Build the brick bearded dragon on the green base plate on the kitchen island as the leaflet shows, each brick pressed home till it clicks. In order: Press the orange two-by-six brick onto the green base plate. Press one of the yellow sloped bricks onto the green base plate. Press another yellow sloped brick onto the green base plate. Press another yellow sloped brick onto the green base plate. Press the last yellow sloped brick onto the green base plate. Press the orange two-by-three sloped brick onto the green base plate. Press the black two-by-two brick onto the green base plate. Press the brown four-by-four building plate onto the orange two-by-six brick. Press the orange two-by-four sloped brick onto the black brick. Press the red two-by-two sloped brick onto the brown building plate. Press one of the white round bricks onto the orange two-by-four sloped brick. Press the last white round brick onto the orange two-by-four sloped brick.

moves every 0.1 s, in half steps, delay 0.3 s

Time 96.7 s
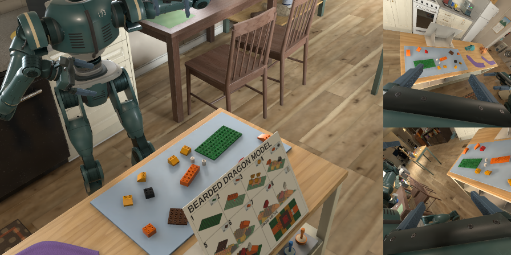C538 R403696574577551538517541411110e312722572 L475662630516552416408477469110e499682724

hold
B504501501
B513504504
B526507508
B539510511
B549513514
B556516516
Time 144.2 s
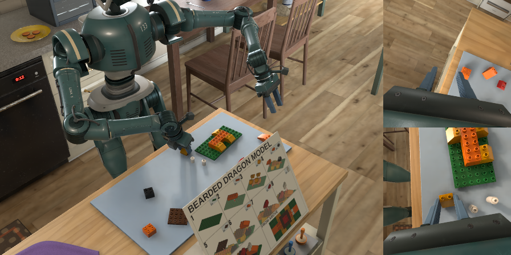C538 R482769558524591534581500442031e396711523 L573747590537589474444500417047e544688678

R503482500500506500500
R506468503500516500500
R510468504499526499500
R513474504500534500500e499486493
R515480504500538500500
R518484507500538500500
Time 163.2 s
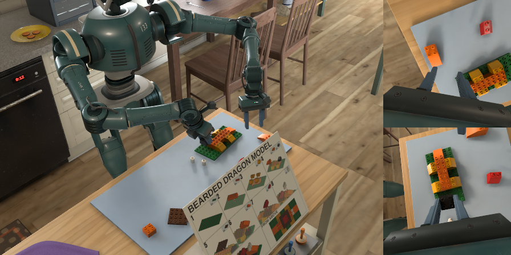C538 R503756557528590534576500436030e412703526 L550758577504599485403500474047e546692661

R500506500 L531498489510464504500
L530502488508466506500
L528508489508466506500
L521516490507474504500
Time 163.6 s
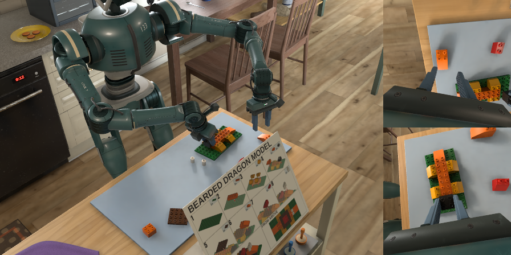C538 R505760559528590534578499437030e416706529 L557758575504600494414500450047e546692653

L514518495506484503500
L506514497501492501500
hold
hold
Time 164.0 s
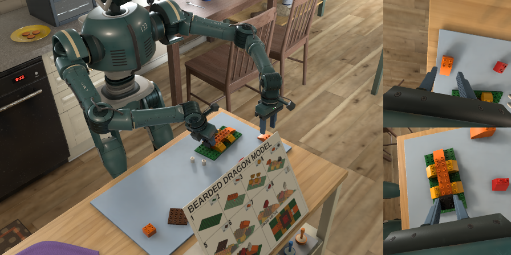C538 R505760559528590534578499437030e416706529 L562760573500600500427500432047e544693646

hold
R499502499500498500500
R499504496
R500512497
R500518500
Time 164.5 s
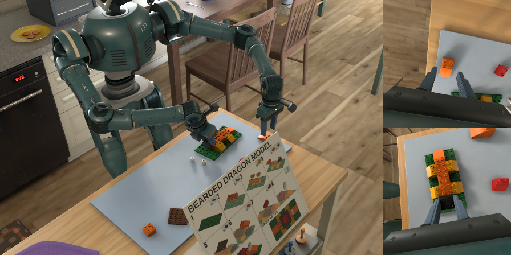C538 R505760559528590534578499437030e416706529 L563761572500600500428500430047e544694644

R500522503
R501522501
R500518500
R500512500
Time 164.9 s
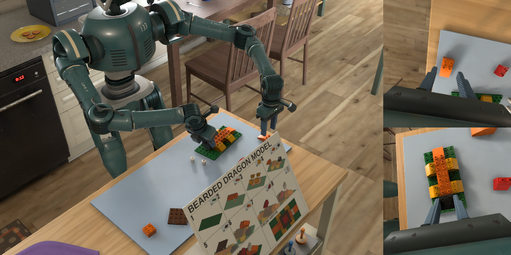C538 R505762559528590534578500438030e416707530 L563761572500600500428500431047e544694644

hold
hold
hold
hold
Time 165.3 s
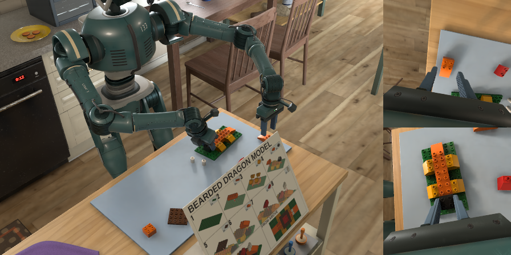C538 R505766559528590534578500438030e416709530 L563761572500600500428500431047e544694644

hold
hold
hold
R501502499
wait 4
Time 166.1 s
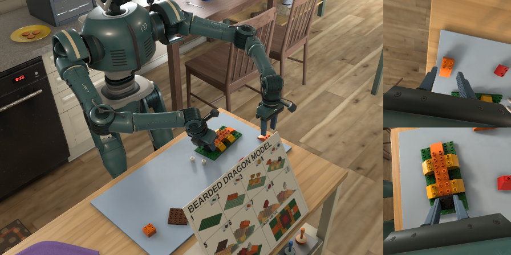C538 R505766559528590534578500438030e416709531 L563761572500600500428500431047e544694644

hold
R500510500
R500518500
R500522500
R500528500500498503500
R500524500
R500522500499500501500
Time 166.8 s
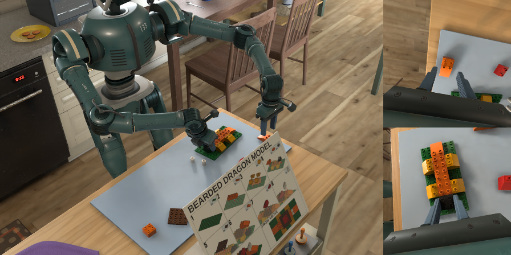C538 R505767559528590534578499438030e416709531 L562761572500600500428500431047e544694644

R500514500
R500504500
R500502500
hold
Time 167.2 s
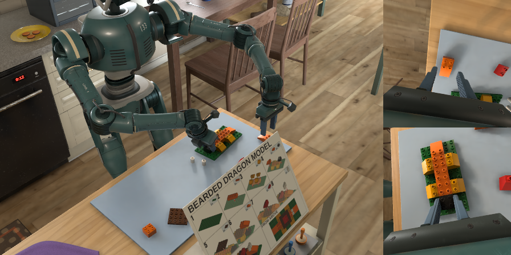C538 R505767559527590535579500438030e417709531 L562761572500600500428500431047e544694644

hold
hold
R500502500500500500510
R500502500500500500508
R500500500
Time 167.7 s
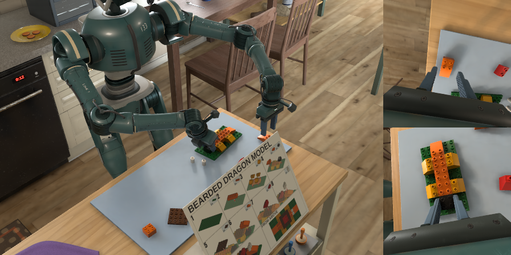C538 R505767559527590535579500438030e416709531 L563761572500600500428500431047e544694644

hold
R500496500
R499480493500502500500
R493462482500508500540
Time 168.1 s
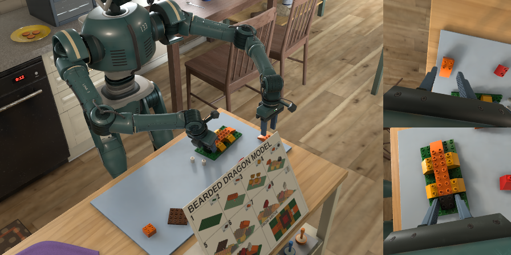C538 R505768559527590535579500438038e416709531 L563761572500600500428500431047e544694644

R481456454500518500540
R467464426500528500537 L500500500
R460474407500534500500
R458484405501534499500
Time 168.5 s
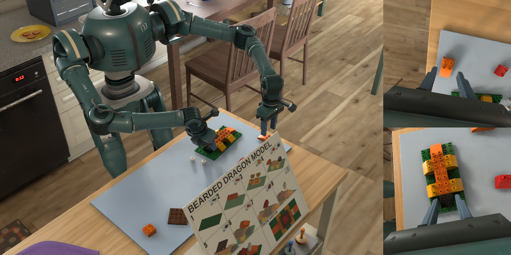C538 R505763557528590534577500436043e415707529 L563761572500600500428500431047e544694644

R458492402501534499500
R456496400501534499500
R458496399500534500500
R456498400500536500500
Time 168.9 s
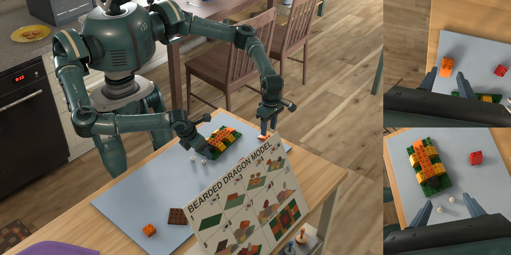C538 R496757537537589526558500419080e399704521 L563761572500600500428500431047e544694644

R456496400500536500500
R456496400499534499500
R458496399499534499500
R456500400501534499500
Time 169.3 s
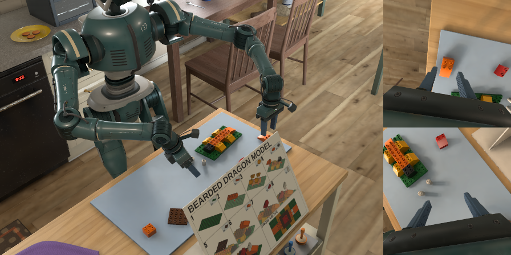C538 R487756516542589516535500406080e388702518 L563761572500600500428500431047e544694644

R459502403501534499500
R466508410499530499500
R476516423497526500500
R487522440500520500500
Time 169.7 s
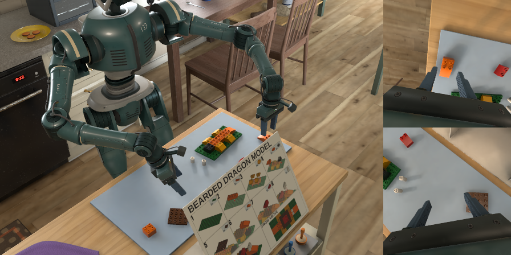C538 R479756497546589507514500401080e383701517 L563761572500600500428500431047e544694644

R498522463500514500500
R505520482
R506512494
hold
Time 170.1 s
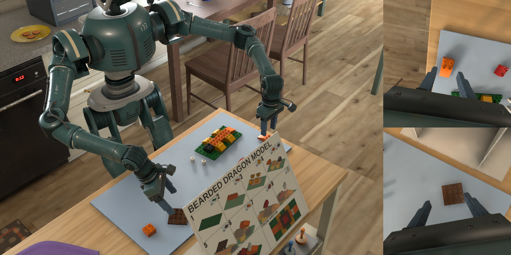C538 R473759480547588498495500400080e382702517 L563761572500600500428500431047e544694644

R500500500
hold
hold
hold
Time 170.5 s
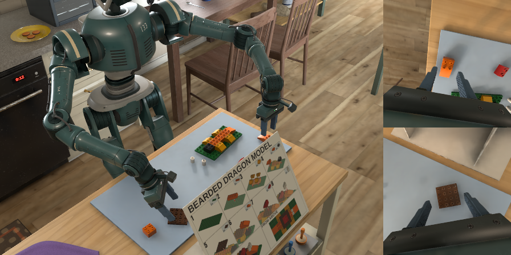C538 R474761478547588496492500400080e384703518 L563761572500600500428500431047e544694644

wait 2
R507516499500502500500
R514530497500504500500
R518536499
R517532497
R513524499
R508516500
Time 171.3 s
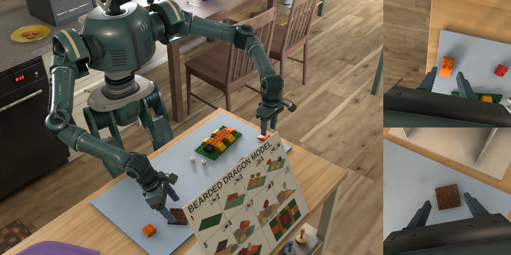C538 R475764478547588496491500400080e386704518 L563761572500600500428500431047e544694644

R506508500
hold
hold
R500500500499500499460
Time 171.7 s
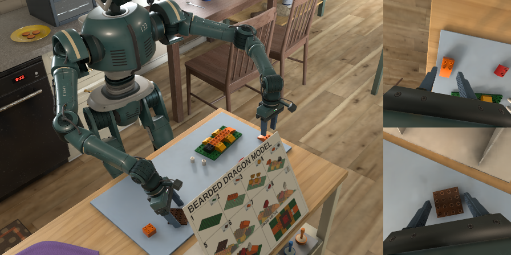C538 R478770477547588496491500400080e391707520 L563761572500600500428500431047e544694644

R500500500500500500460
R500500500500500500460
R500500500500500500460
R500500500500500500490
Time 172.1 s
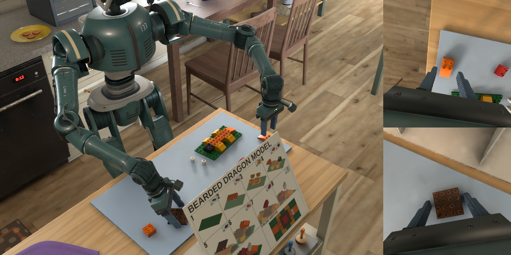C538 R479770477547588495491500400075e391707520 L563761572500600500428500431047e544694644

R499500499500500500490
R500496500500500500490
R503478509500498500500
R508460520500494500500
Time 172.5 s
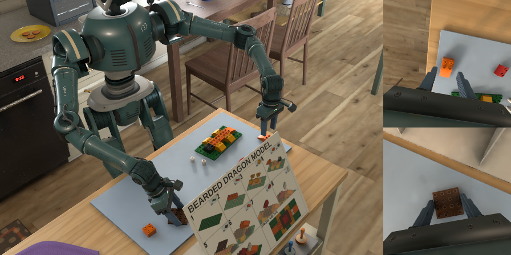C538 R478770477547588495491500400063e391707520 L563761572500600500428500431047e544694644

R521454550500484500500
R533462580500474500500
R538472597500470500500
R542480601503468500500
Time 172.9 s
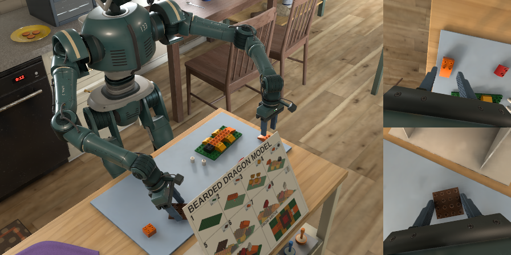C538 R480764480547588497494500400063e390705519 L563761572500600500428500431047e544694644

R542486604503468500500
R544488605500468500500
R542490607500470500500
R542492607500470500500
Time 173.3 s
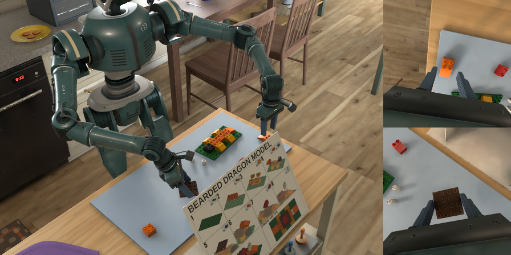C538 R489759503546588509519500402063e392704519 L563761572500600500428500431047e544694644

R542492604500468500500e544496511
R541490602500468500500
R541490602500470500500
R541492605500470500500
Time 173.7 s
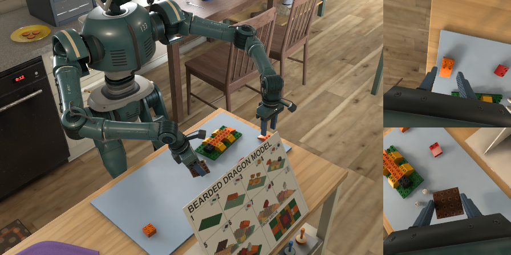C538 R497757523544588517537499407063e397704520 L563761572500600500428500431047e544694644

R541492605501468499500
R541494602503470500500
R540500598501470501500
R537506592500472500500
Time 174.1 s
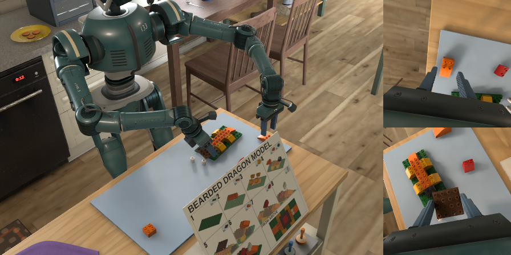C538 R505755545539588527558499418063e408703524 L563761572500600500428500431047e544694644

R529516575499476499500
R522524557500482500500
R512528533500490500500
R505526514
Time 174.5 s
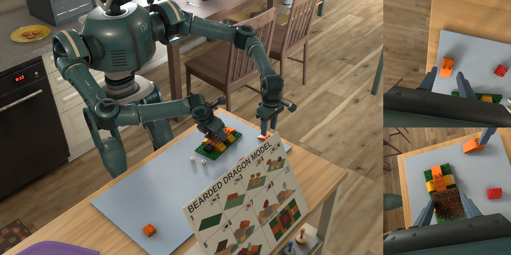C538 R513756566532588535574500432063e421704532 L563761572500600500428500431047e544694644

hold
R500504500
hold
hold
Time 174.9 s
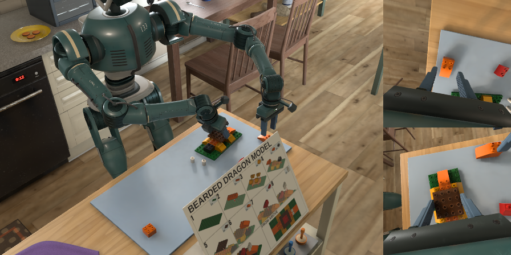C538 R516761572529588536578500437063e426707537 L563761572500600500428500431047e544694644

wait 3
R500504500
R501508499500498500500
R500510500
R500508500
hold
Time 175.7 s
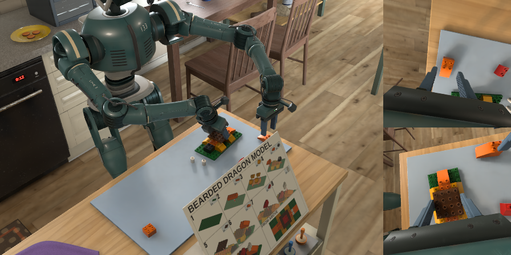C538 R516762572529588536578500437063e426707537 L563761572500600500428500431047e544694645

hold
hold
hold
hold
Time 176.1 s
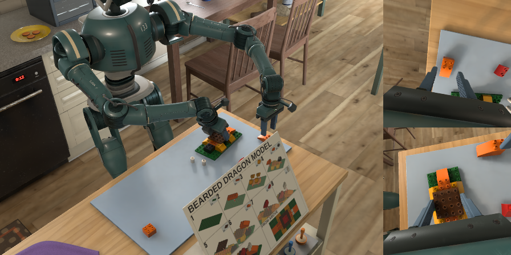C538 R516763572529588537578500438063e426708538 L563761572500600500428500431047e544694645

R500512500
R500522500
R500532500
R500540500
R500540500
R500530500
R500516500
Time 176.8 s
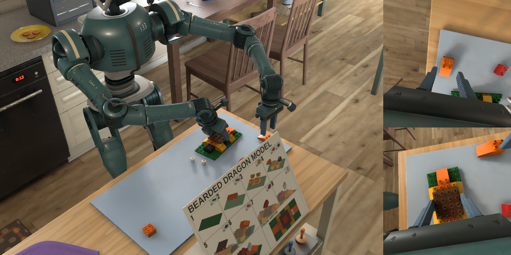C538 R516764572530588537578499438063e426708538 L562761572500600500428500431047e544694644

R500502500
R500500500
R500498500
hold
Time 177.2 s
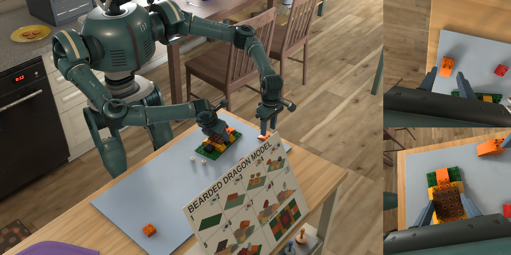C538 R516764572530588537578499438063e426709538 L562761572500600500428500431047e544694644

hold
L500518500
L500534500
L501540501
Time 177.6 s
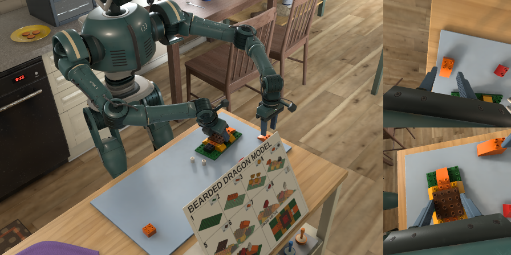C538 R516764572529588537578500438063e426708538 L563761572500600500428500431047e544694645

L503536500
L500528500
L499520499
hold
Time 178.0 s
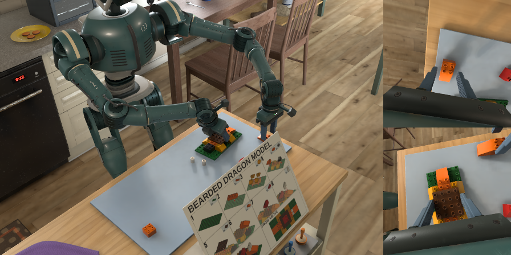C538 R516764572529588537578500438063e426708538 L563767572500600500428500431047e544696644

R500500500
L501500501
R500500500500500500510 L501500501500500500460
R500500500500500500508 L500500500500500500460
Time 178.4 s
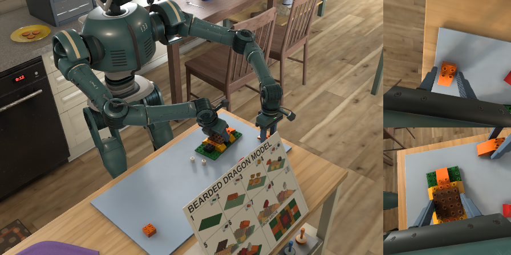C538 R516764572529588537578500438063e426708538 L563771572500600500428500431047e543698643

L500500500500500500460
L500500500500500500464
hold
hold
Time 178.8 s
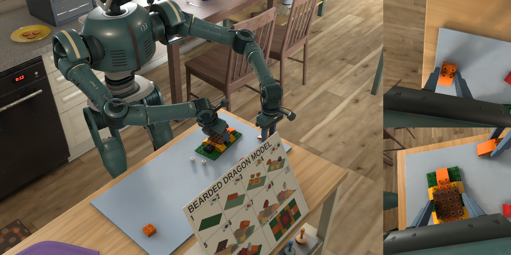C538 R516764572529588537578500438071e426708538 L563771572500600500428500431032e543698643

R499488499 L497490500500498500500
R497468497 L493472498501492501500
R483450486500508500500 L486460497500482500500
R457446467500520500500 L475462494500470500500
R434452450500530500500 L463472494501464501500e503486503
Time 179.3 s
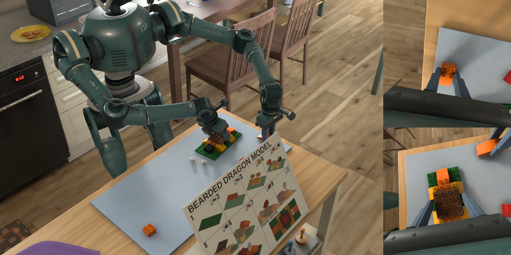C538 R516762572529588537578500438071e426708538 L562769572500600500429500430030e543698643

R423462441500532500500 L458478491501464501500e501488501
R419472439501532501500 L458482491500464500500e501492499
R416480437501532501500 L456486492500462500500
R415482435500532503500 L456490492501462501500
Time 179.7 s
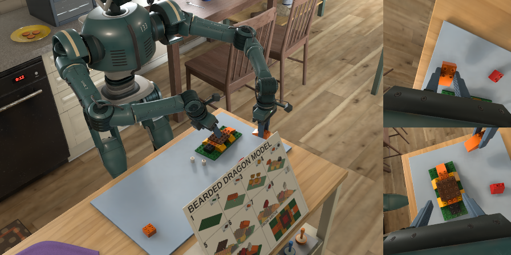C538 R504751562536588530565499424071e412702526 L555762571500600500448500414030e544694644

R415482435500532503500 L455490491501462501500
R416484437499532501500 L453492489501464501500
R413484437500532500500 L453492489500464500500
R413484437501532501500 L452492491500464500500
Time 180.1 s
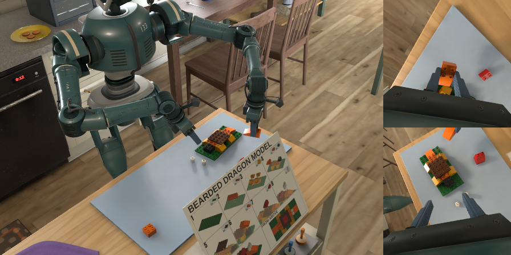C538 R486746549541589521546500411071e391699518 L546759569500600500474500403030e544694643

R415484435501534501500 L453492492500462500500
R416486437500532503500 L455492491501462501500
R416488437499532501500 L455492491501462501500
R422496442499530501500 L455492491501464501500
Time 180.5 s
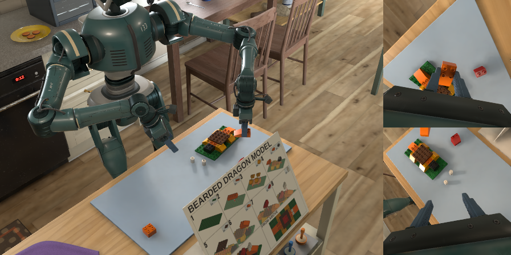C538 R470743537545589512526500404071e374697516 L537758567500600500497500400030e543694642

R431506450501526501500 L455494491500464500500
R450516463501518501500 L455494491500462500500
R469526477500512500500 L453494492500462500500
R485524487500508500500 L455494491501464501500
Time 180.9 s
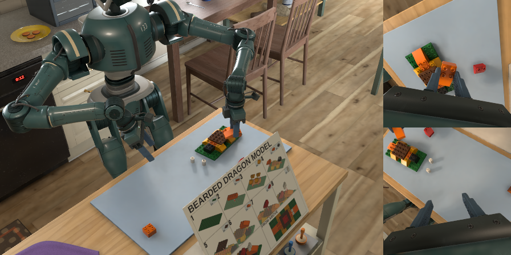C538 R453742524546589501504500400071e355694519 L528756565500600500524500403030e543695639

L455494491501464501500
R499502499 L455496491500462500500
L453500492500462500500
L455508491500464500500
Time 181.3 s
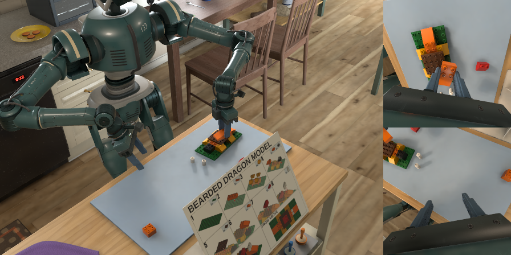C538 R447746519546589498495500400071e347694521 L518754563500600500550500413030e541696635

L461518491500464500500
L469526494500472500500
L483528497500484500500
L496520499
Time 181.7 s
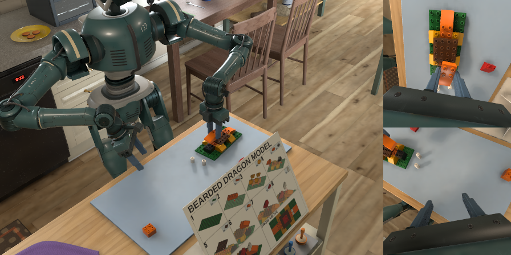C538 R447746519546589498495500400071e347694522 L509755561500600500571500430030e539698631

L500510500500498500500
hold
hold
hold
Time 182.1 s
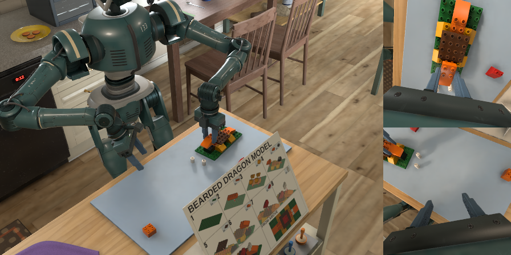C538 R447746519546589498495500400071e347694522 L505760560500600500578500438030e537701628

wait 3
L501504499500498500500
L503508497
L501512499
L500514500e500498500
L500512500
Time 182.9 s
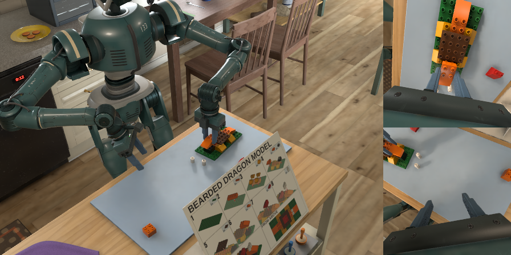C538 R447746519546589498495500400071e347694522 L506761560500600500579500439030e537701628

L501508499
hold
L500502500
hold
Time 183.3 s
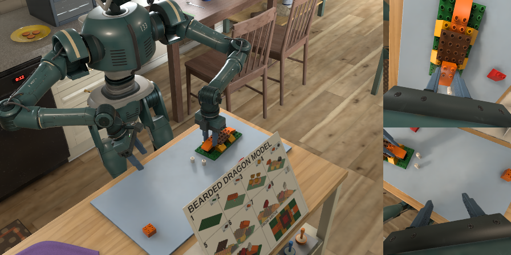C538 R447746519546589498495500400071e347694522 L506763560500600500579500439030e537701628

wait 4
L500512500
L500522500
L500530500
L500534500
L500532500
L500530500
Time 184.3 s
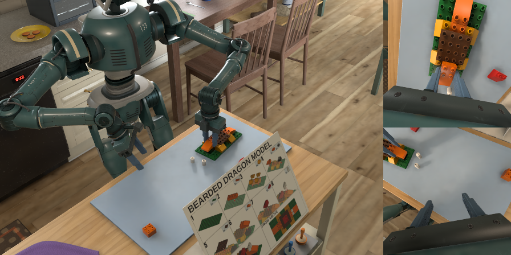C538 R447746520546589498495500400071e347694522 L506764560501600500579499439030e537702628

L500518500
L500506500
L500502500
hold
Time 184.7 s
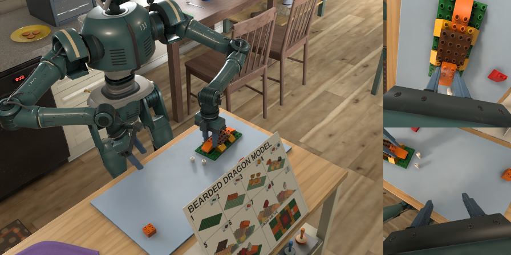C538 R446746520546589498495500400071e347694522 L506764560501600500579499439030e536702628

hold
hold
L500502500501500501510
L500502500501500501508
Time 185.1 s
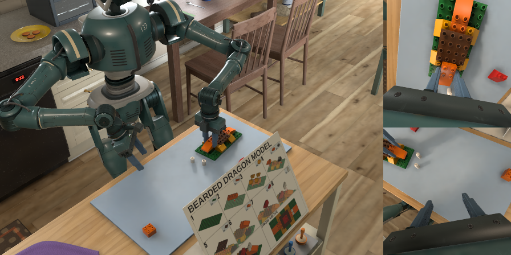C538 R447746519546589498495500400071e347694522 L506764560501600500579499439030e537702628

hold
hold
L500496500
L500478500
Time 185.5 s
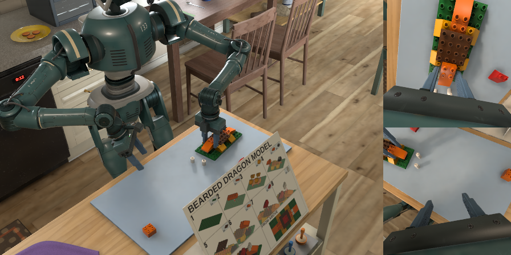C538 R447746519546589498495500400071e347694522 L506765560500600500579500439038e537702628

L504460496
L529456478500506500500
L556464460500512500509
L574480444499516501500
